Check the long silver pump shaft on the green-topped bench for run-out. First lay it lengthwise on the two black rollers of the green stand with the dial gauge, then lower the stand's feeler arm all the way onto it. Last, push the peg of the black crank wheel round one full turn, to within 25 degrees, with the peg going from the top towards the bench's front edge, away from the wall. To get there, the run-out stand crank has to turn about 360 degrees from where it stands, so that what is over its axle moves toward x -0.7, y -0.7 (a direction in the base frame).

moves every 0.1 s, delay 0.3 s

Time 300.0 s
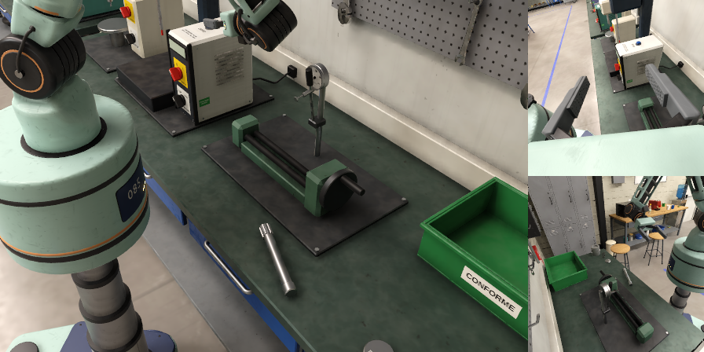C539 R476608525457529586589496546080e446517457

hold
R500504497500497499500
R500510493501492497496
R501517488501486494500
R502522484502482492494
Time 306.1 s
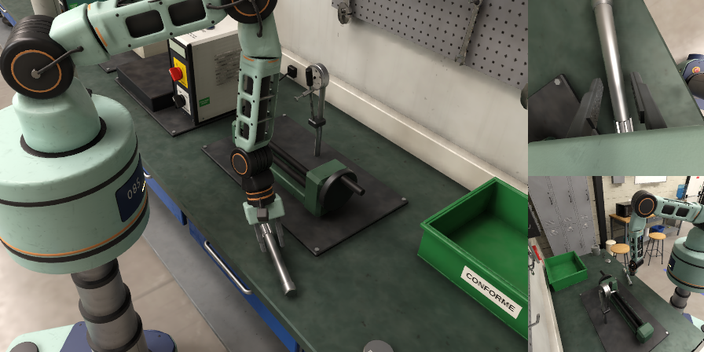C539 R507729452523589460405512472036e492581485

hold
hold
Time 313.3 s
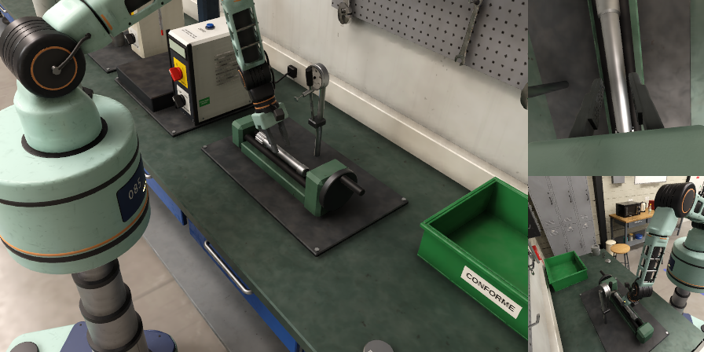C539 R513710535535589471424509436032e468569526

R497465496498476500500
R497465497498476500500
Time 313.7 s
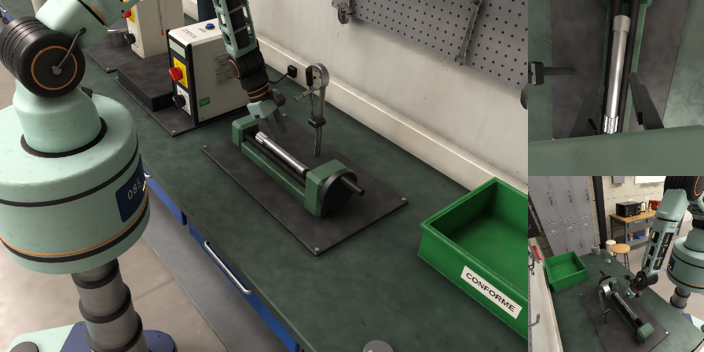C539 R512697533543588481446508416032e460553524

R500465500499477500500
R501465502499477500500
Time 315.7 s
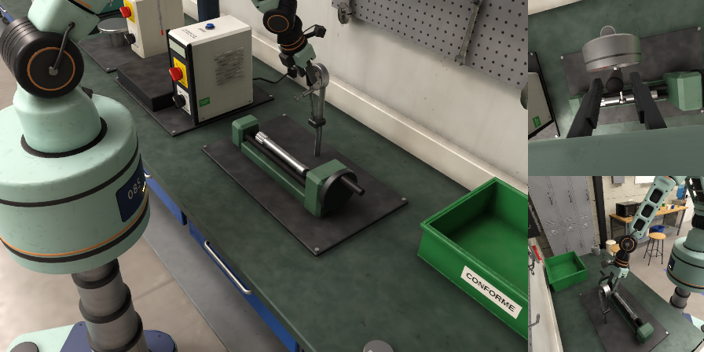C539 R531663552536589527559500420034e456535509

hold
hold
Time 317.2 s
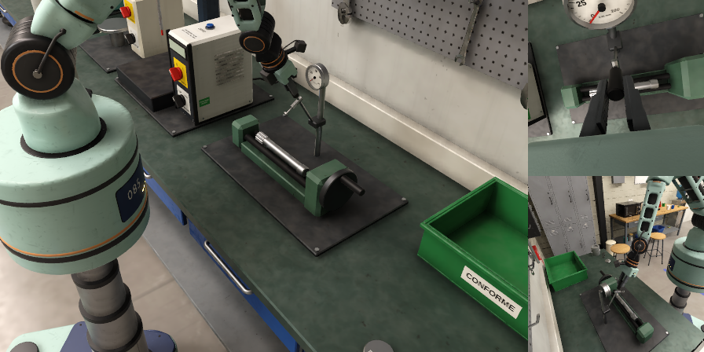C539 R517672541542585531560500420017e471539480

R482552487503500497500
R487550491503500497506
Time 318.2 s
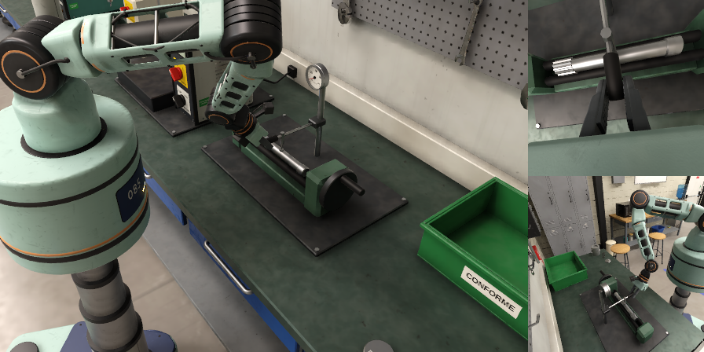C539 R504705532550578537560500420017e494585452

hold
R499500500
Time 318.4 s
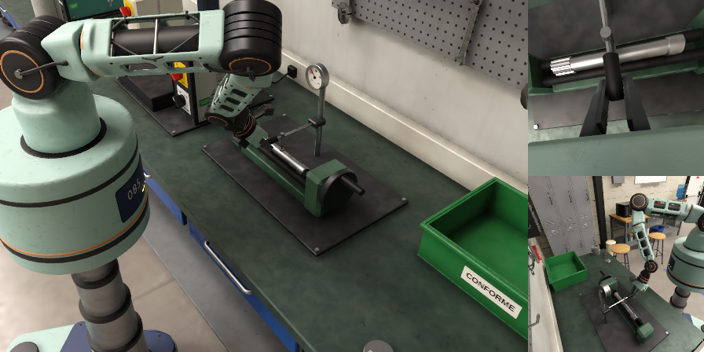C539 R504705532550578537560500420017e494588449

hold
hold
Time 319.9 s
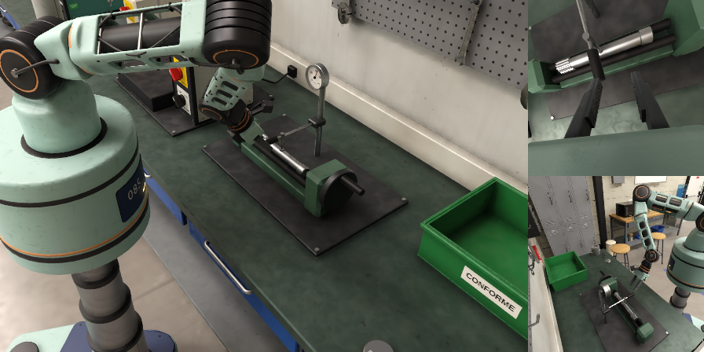C539 R504694519548581535545512411038e487575433

R532492473509518511500
R532494473509518510500
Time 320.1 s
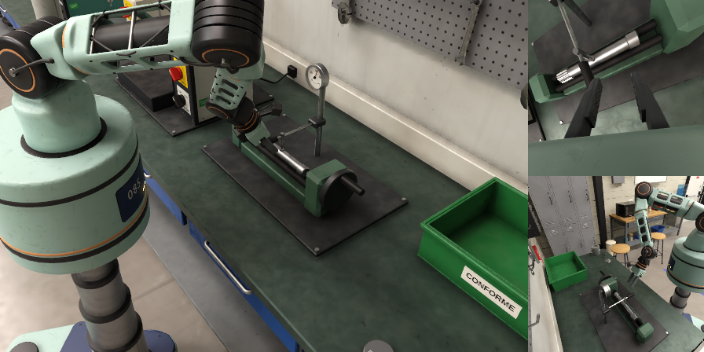C539 R508692514546582535534520408038e484573427

R532495473509519510500
R533497473509519511500
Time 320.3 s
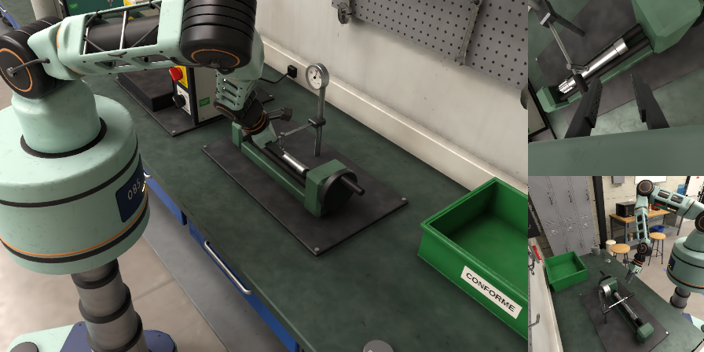C539 R513690509544583534522527406038e481571423

R533497474509518511500
R532498475509518511500
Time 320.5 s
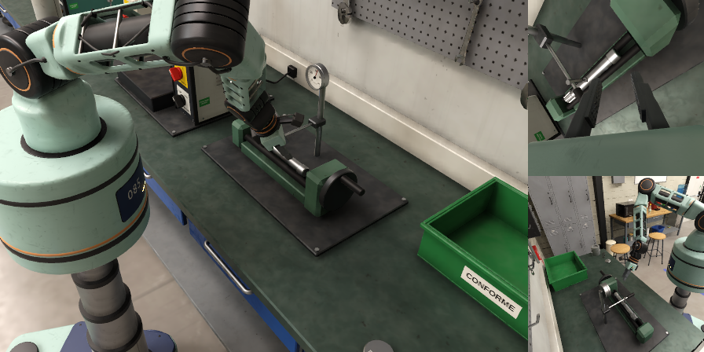C539 R518689505543583534513532406038e480570421

R532498475509518511500
R532498475509518511500
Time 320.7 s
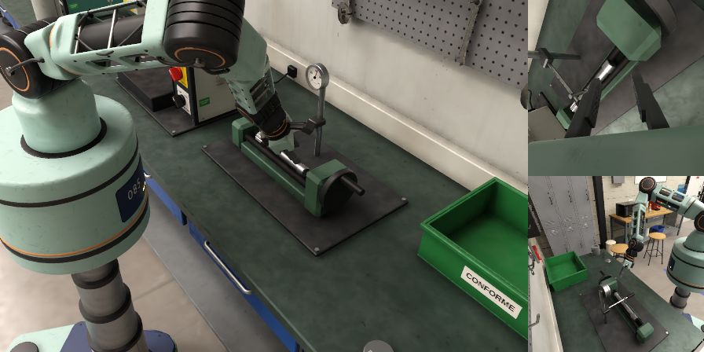C539 R525689499541585534497538408038e478568419

R533499476509518511500
R532500477509518511500
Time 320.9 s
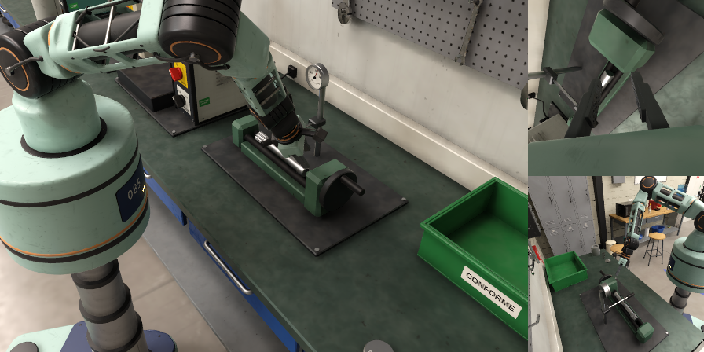C539 R529689496540585534487542410038e477567419

R532503478509518510500
R532505480509518510500
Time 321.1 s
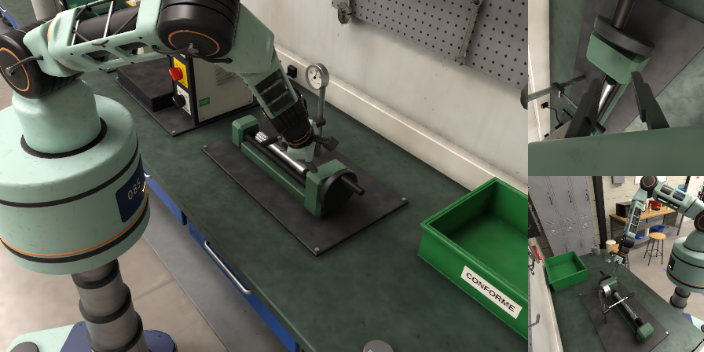C539 R536688490537586535472546416038e477562424

R532509483509518510500
R530513487508518510500
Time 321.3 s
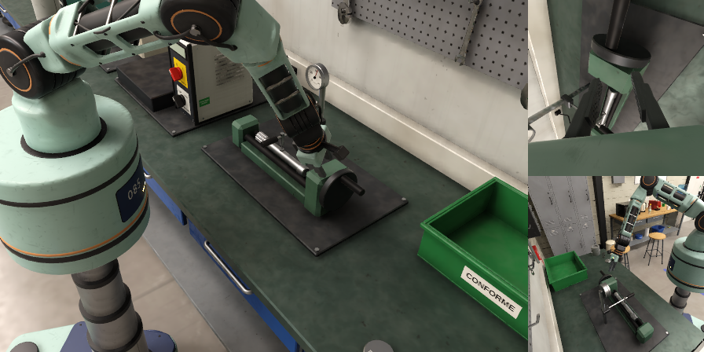C539 R540689487536586535463548421038e478560428

R527522493507517510500
R523529499506514508500
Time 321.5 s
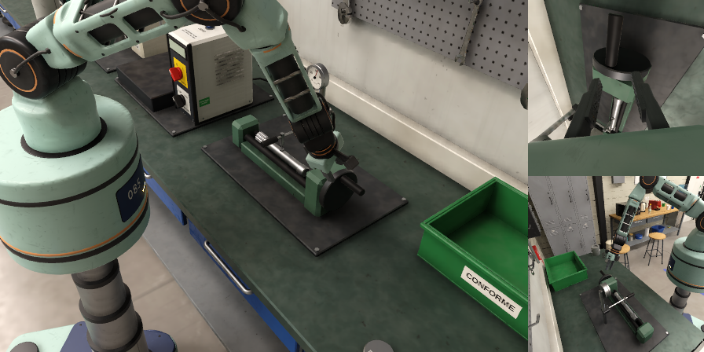C539 R545690484534586537452550428038e481557438

R518531505504509505500
R513528509502504502462
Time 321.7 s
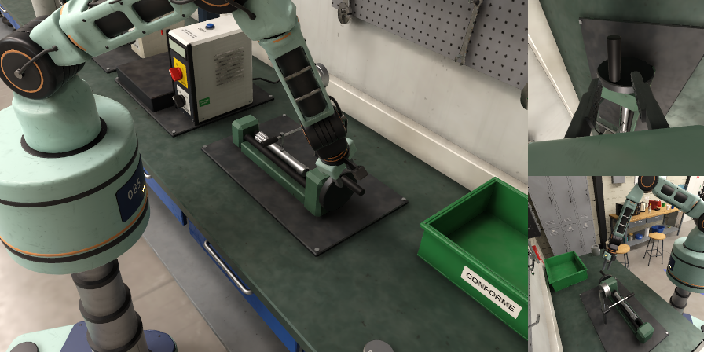C539 R551692481533586538441550437038e484558448

R507519507
R503510504
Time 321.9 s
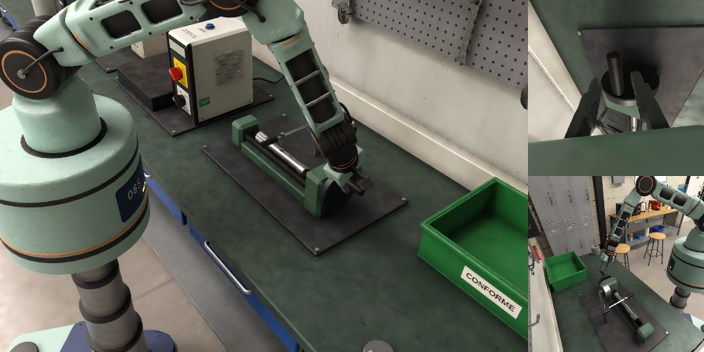C539 R556698481532587538432549446038e488566454

hold
R500500500
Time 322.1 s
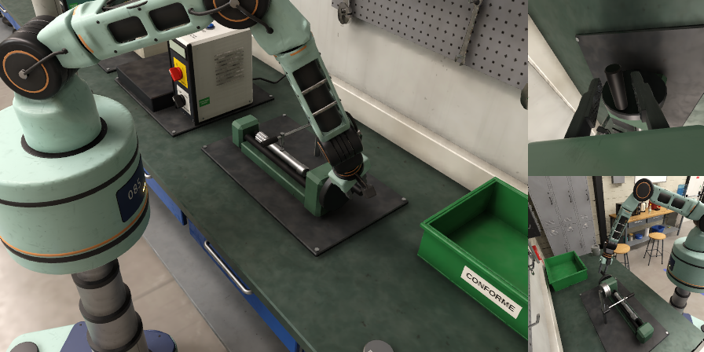C539 R558703482531587539430549448038e490570455

hold
hold
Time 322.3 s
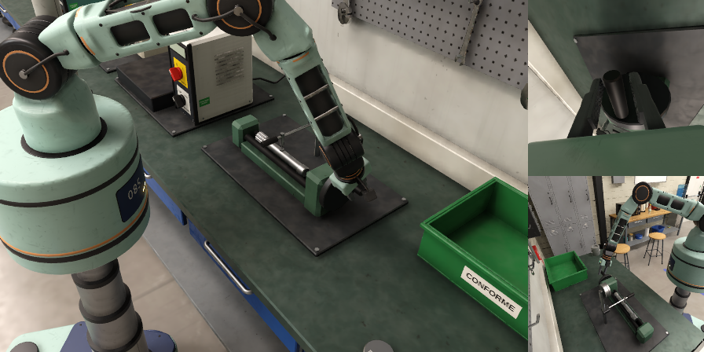C539 R559704483531587539430549448019e490571455

hold
hold
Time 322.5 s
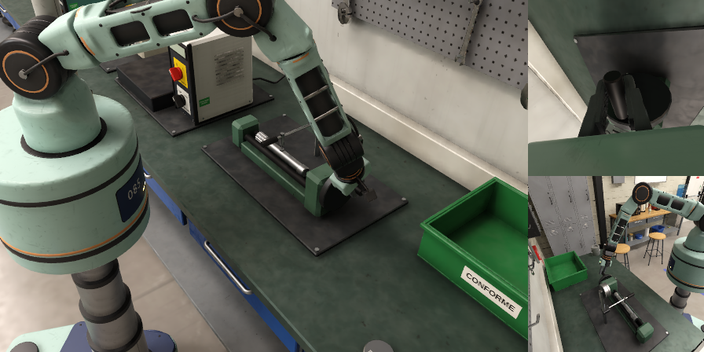C539 R559704483532587539430549448019e490571455

R495500496
R489500492
R482503487
R476507482
R474516481499500502500e497506472
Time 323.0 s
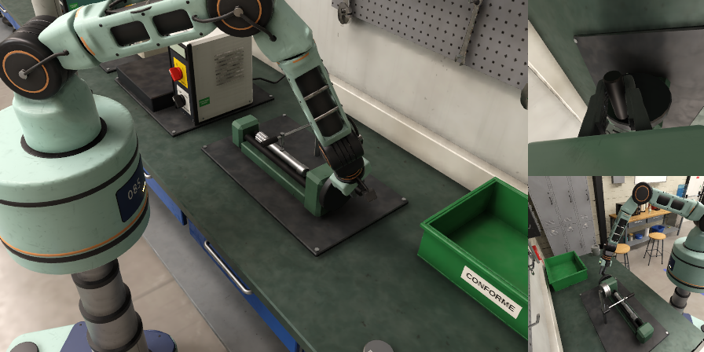C539 R559704483532586539430549448019e490571453

R479525484
R482535487
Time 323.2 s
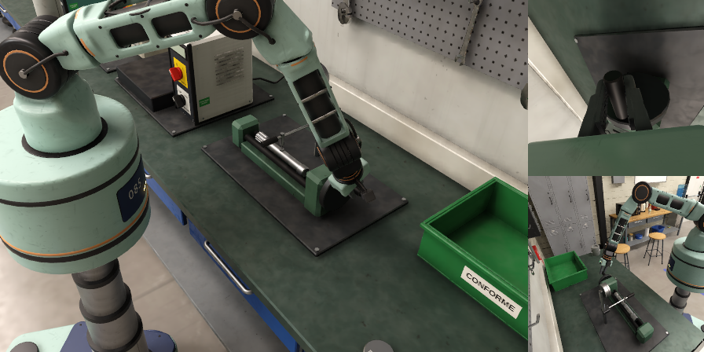C539 R557704482533586539431550448019e490571451

R489540492
R499540500
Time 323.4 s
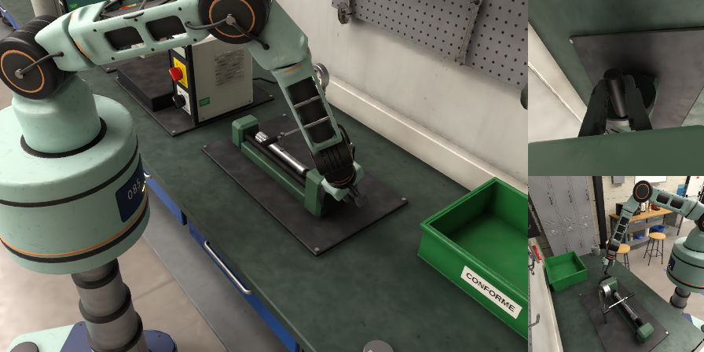C539 R554705479533586540431551449019e489571445

R506542505
R514536512
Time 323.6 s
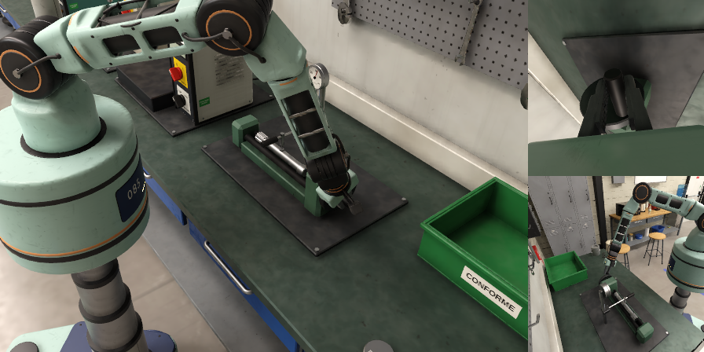C539 R550710477533585540431551449019e489577438

R521531517
R528522522
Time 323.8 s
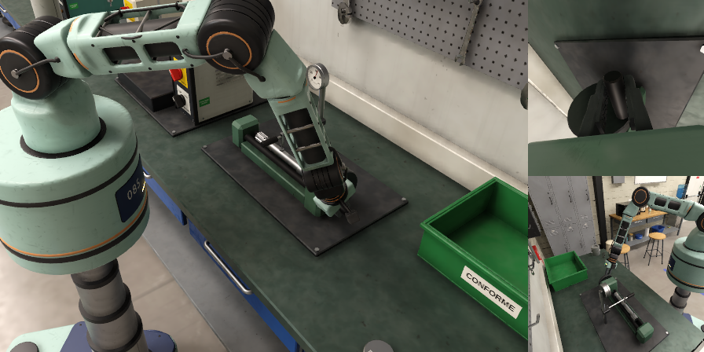C539 R550718477532586539430550448019e491583438

R532513525
R532501525
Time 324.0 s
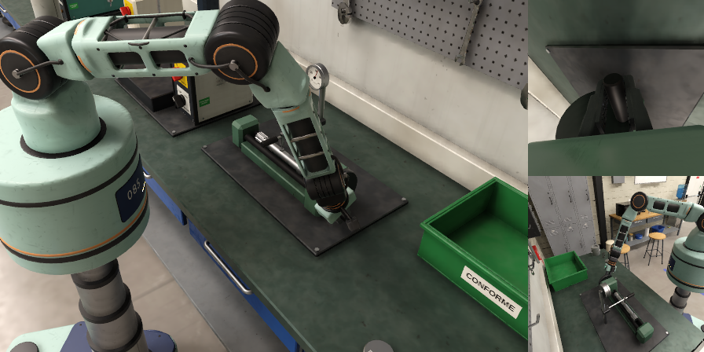C539 R552724478531587539430549448019e493589443

R531491524
R527480521
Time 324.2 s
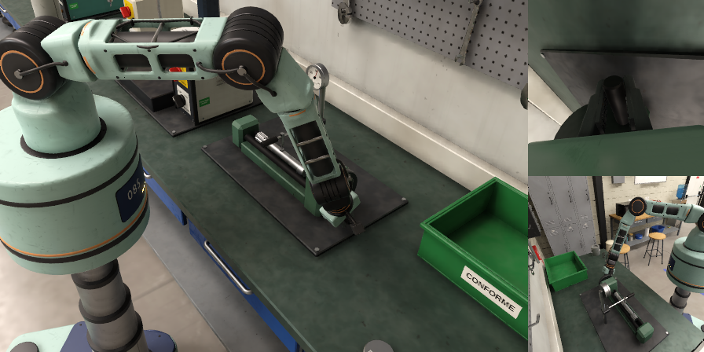C539 R555727480531587539430549448019e494591446

R523471518
R514464512
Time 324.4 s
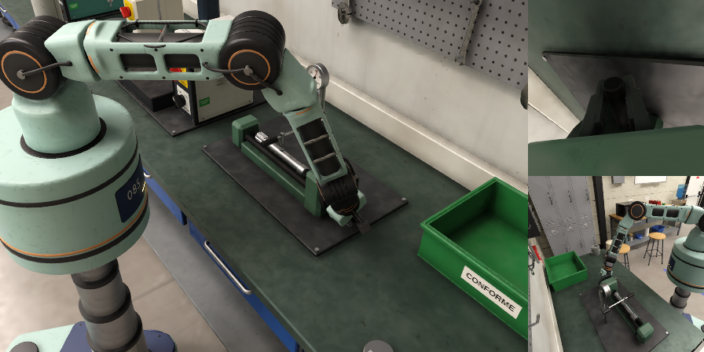C539 R561729485532586539430549448019e495595456

R506460506
R496459499
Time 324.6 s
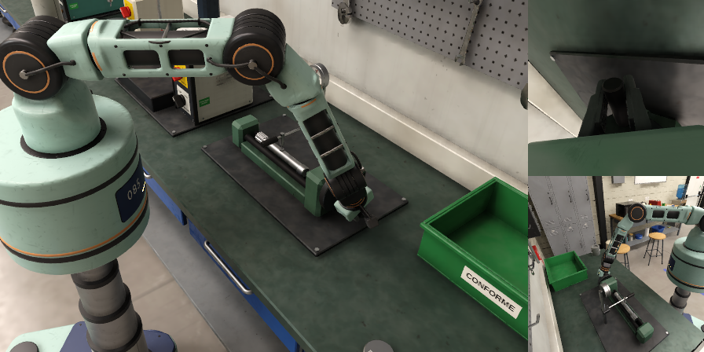C539 R565727487532586539430549448019e496595460

R489459493e492459493
R481465487e491460485
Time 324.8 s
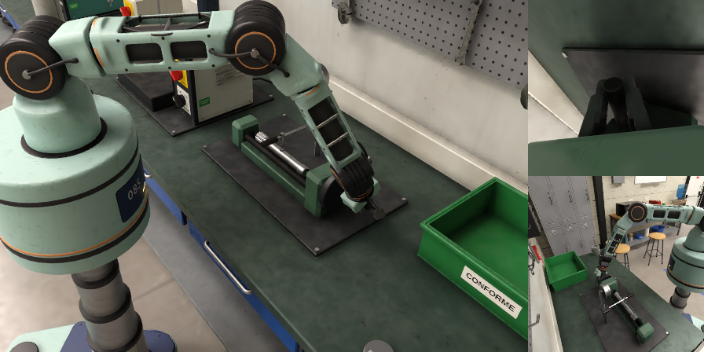C539 R568721490532586539430549448019e495589464

R476471483
R475481483
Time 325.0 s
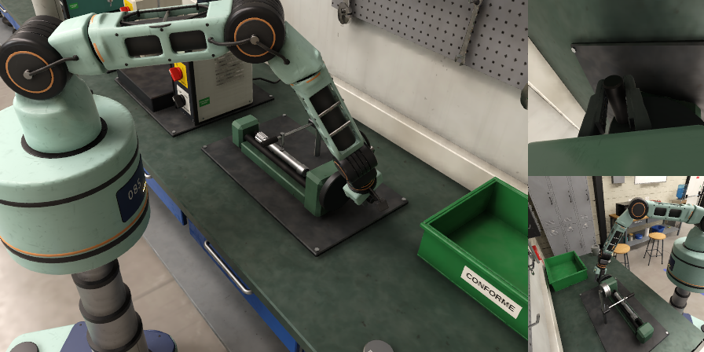C539 R568714490532586539430549448019e494583464

R476489484
R480496486
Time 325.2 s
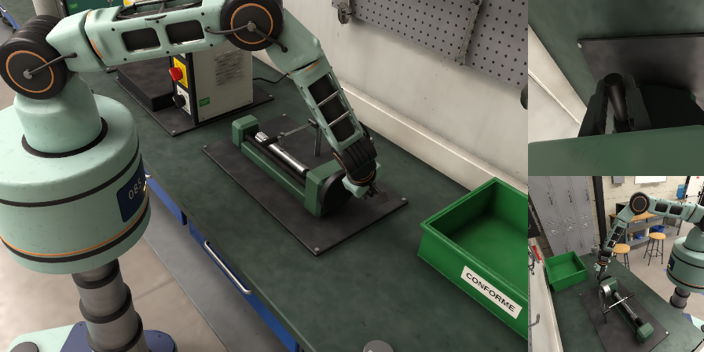C539 R566708488532586539430549448019e493577461

R482500488499500502517
R486502491499500502500
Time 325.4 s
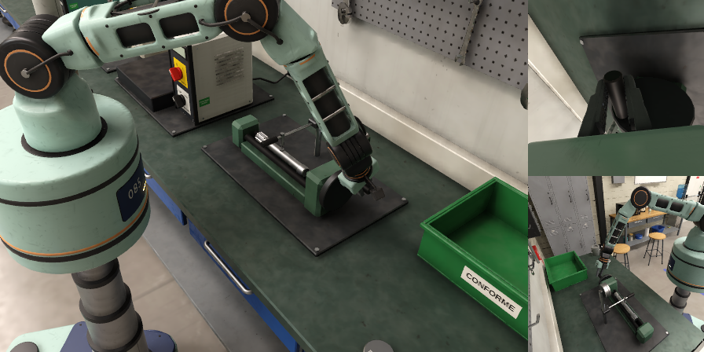C539 R563705486532586539430550448019e492574459

R491504495
hold
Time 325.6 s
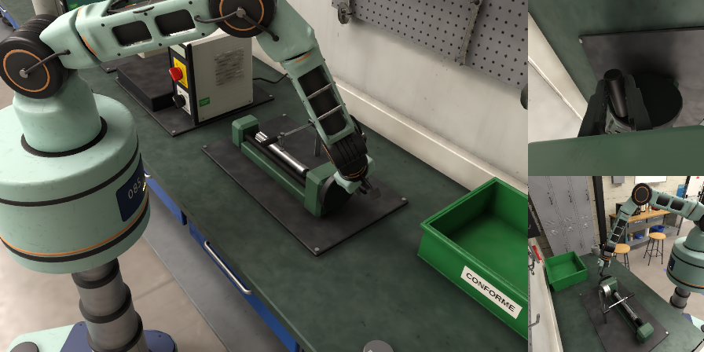C539 R561703484533586539431550449019e490571454

hold
hold
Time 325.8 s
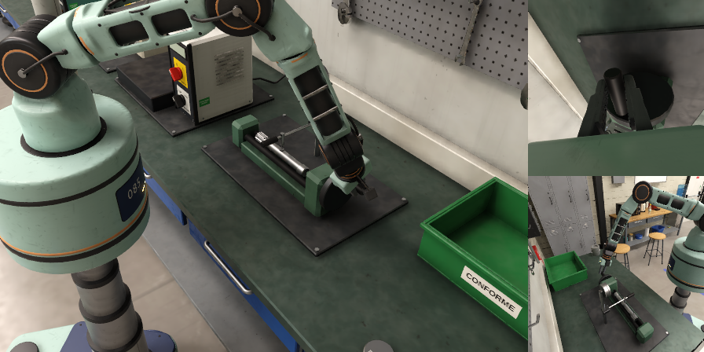C539 R558703482532586539430550448033e490570454

R500499500
hold
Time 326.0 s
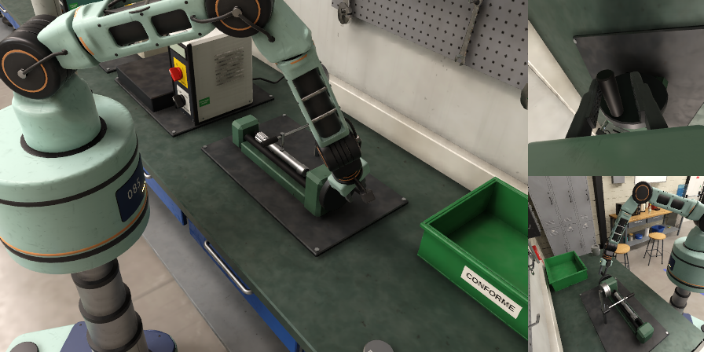C539 R558704482532587539430549448036e490571454

hold
hold
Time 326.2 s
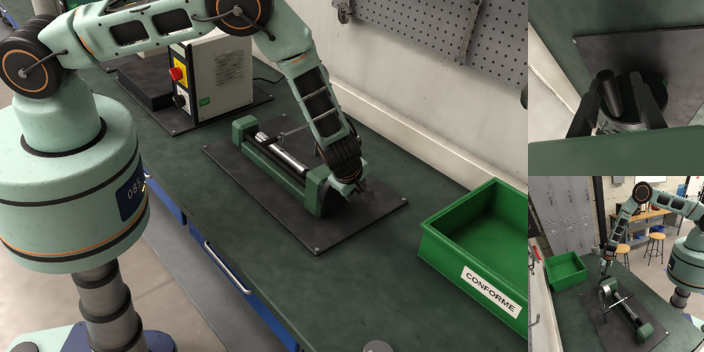C539 R558704482532587539430549448036e490571455

hold
R496490495500500500507
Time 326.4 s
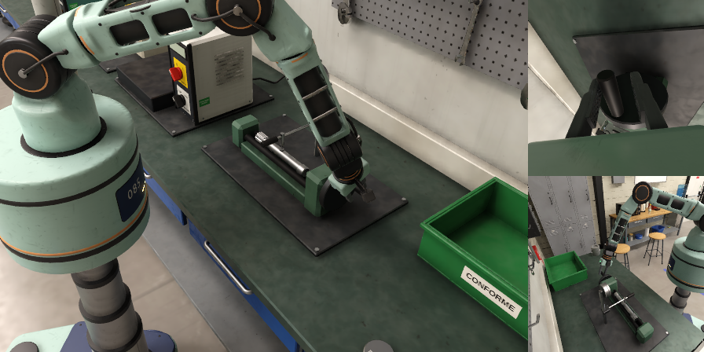C539 R558704482531587539430549448036e490571455

R492479490500500500518
R486465484
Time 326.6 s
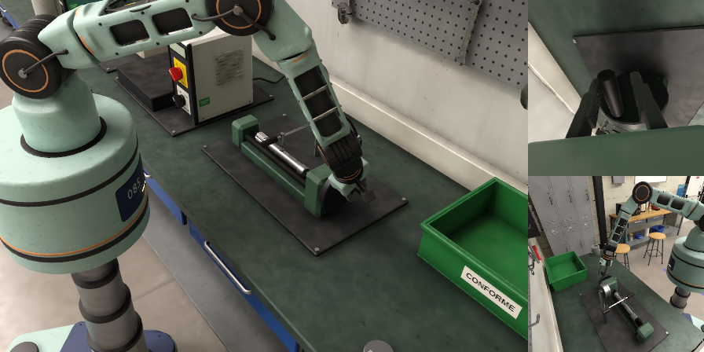C539 R558704482531587539430548448036e490571455

R483458480500500500527
R480454477
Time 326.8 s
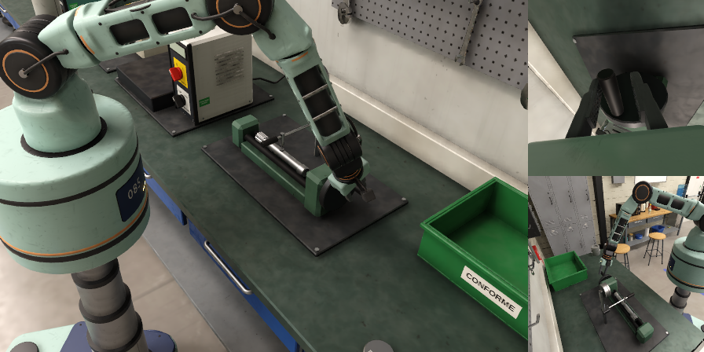C539 R557703482531587538430548448036e490570455

R478454475500500500509
R477455475
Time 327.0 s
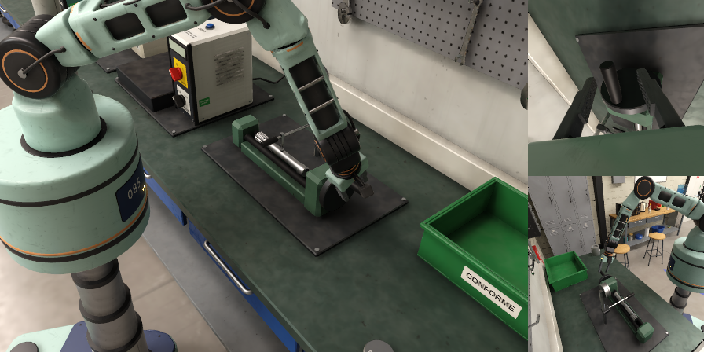C539 R554695478532587538430549448065e486561453

R478457477500500500505
R482464480
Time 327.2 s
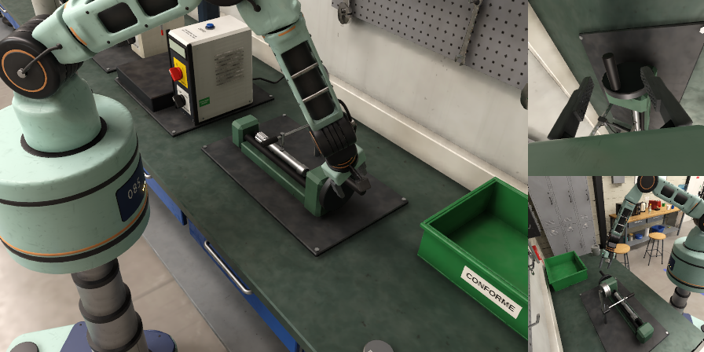C539 R551687474532587538430549448075e482554452

R486471485
R491483491
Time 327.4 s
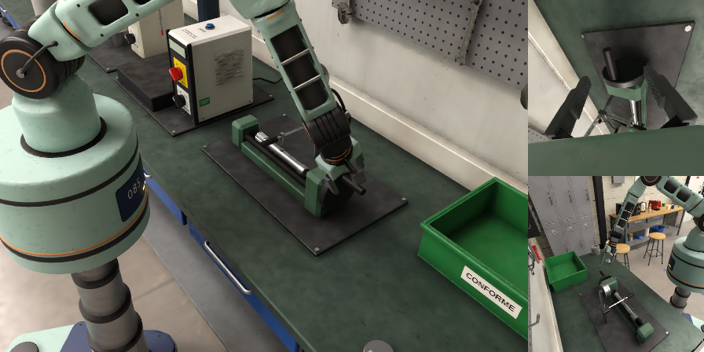C539 R548681471532587538430549448078e480550451

R496492496
hold
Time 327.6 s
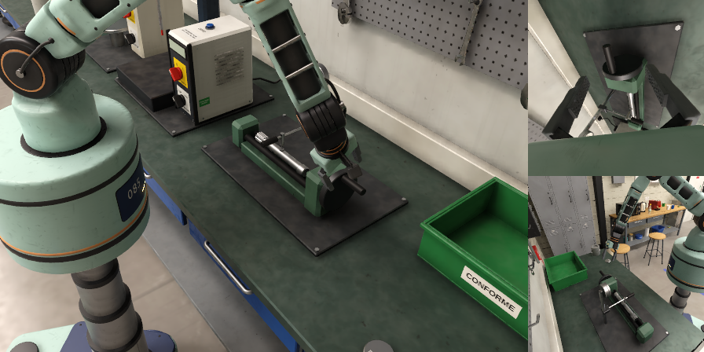C539 R544673467532587538430549448079e474542450

hold
hold
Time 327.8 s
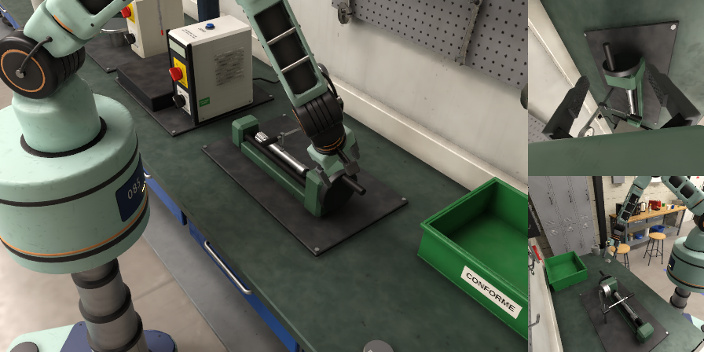C539 R543672466532587538430549448079e473540450

hold
hold
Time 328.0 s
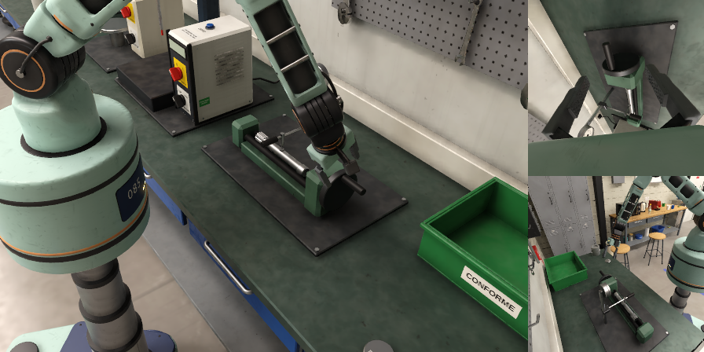C539 R543672466532587538430549448079e473540450

hold
hold
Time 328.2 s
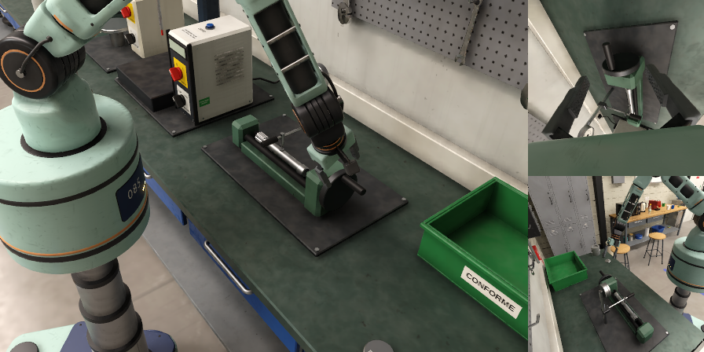C539 R543672466532587538430549448079e473540450

hold
hold
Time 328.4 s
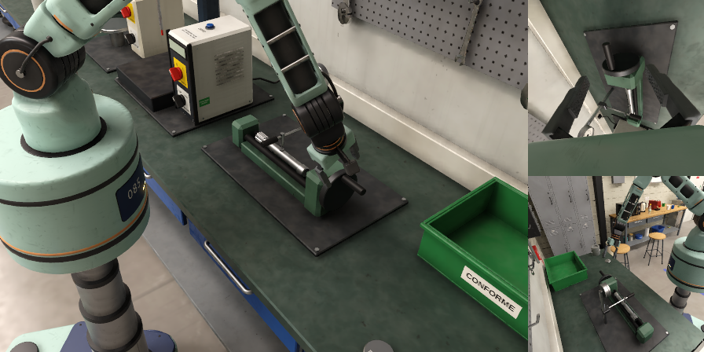C539 R543672466532587538430549448079e473540450

hold
hold
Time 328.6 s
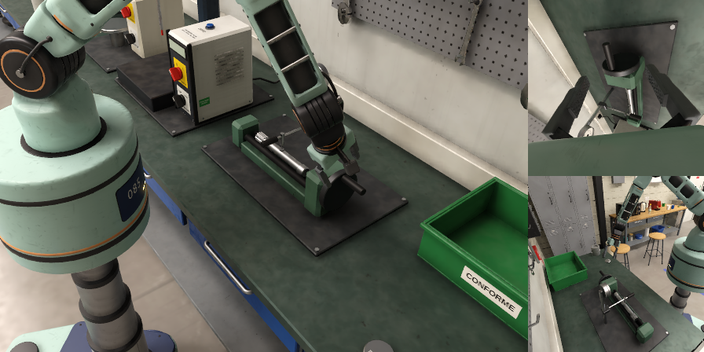C539 R543672466532587538430549448079e473540450

done
